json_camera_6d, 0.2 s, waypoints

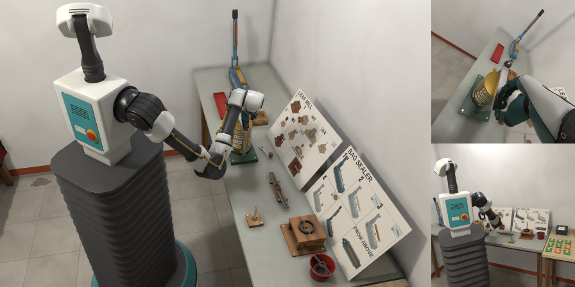R 136 -83 1637, 1 77 63, -2 -63 77, 28, tips 15 25 124, 24 68 125, 7 68 125, -10 40 66, -21 39 60. Base. Camera 1215, 0 -76 -65
{"arm": {"position": [0.136, -0.083, 1.637], "rotation": [-1.000, 0.026, -0.010, -0.024, -0.635, 0.773], "gripper": 0.028, "thumb": [0.015, 0.025, 0.124], "index": [0.024, 0.068, 0.125], "middle": [0.007, 0.068, 0.125], "ring": [-0.010, 0.040, 0.066], "little": [-0.021, 0.039, 0.060]}, "base": [0.000, 0.000, 0.000]}

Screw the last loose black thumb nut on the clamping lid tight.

{"arm": {"position": [0.136, -0.085, 1.637], "rotation": [-1.000, -0.016, 0.020, 0.025, -0.640, 0.768], "gripper": 0.010, "thumb": [0.015, 0.030, 0.123], "index": [0.023, 0.064, 0.125], "middle": [0.007, 0.064, 0.125], "ring": [-0.010, 0.040, 0.066], "little": [-0.021, 0.039, 0.059]}, "base": [0.000, 0.000, 0.000]}
